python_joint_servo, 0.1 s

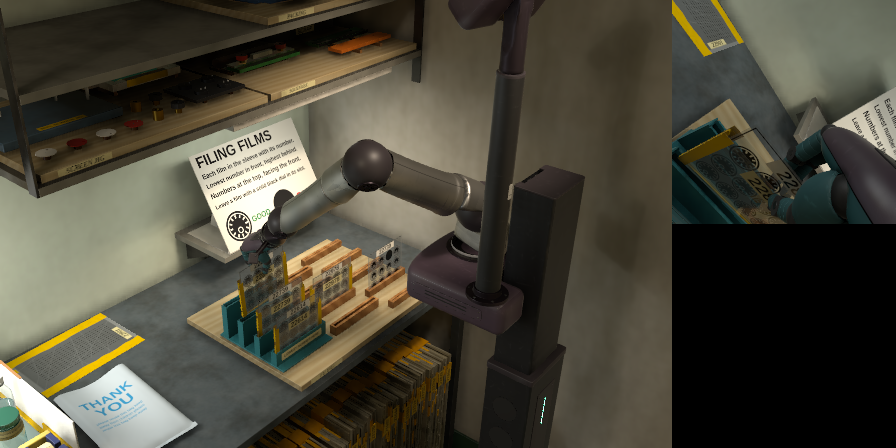R joints -71 61 -48 100 15 9 22, 550 231 229, 8 -32 -94, 99 14 3, 2, tips 15 36 124, 24 54 125, 6 52 125, -10 43 56, -22 41 51. Torso joints 833. Camera -699 1371 1275, 58 -66 -48, -75 -66 0
arm.servo_j([-1.244, 1.056, -0.841, 1.738, 0.255, 0.161, 0.390])
arm.gripper.move(0.002)
arm.move_thumb(0.015, 0.036, 0.124)
arm.move_index(0.024, 0.054, 0.125)
arm.move_middle(0.006, 0.052, 0.125)
arm.move_ring(-0.010, 0.043, 0.056)
arm.move_little(-0.022, 0.041, 0.051)
torso.move(0.833)

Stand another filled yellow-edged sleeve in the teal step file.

arm.servo_j([-1.238, 1.076, -0.837, 1.722, 0.266, 0.181, 0.403])
arm.gripper.move(0.000)
arm.move_thumb(0.014, 0.044, 0.122)
arm.move_index(0.023, 0.051, 0.124)
arm.move_middle(0.005, 0.047, 0.123)
arm.move_little(-0.021, 0.041, 0.051)
